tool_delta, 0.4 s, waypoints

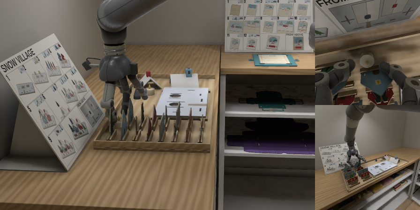R -123 476 1415, 1 100 3, 37 -3 93, 49, tips 0 -38 176, 30 124 157, 0 35 178, -30 124 157. Base. Camera 531, -1 31 95, 100 2 0

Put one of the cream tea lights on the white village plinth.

R500500514500500500501t500500499i500501500m500501500r500501500 B501500500
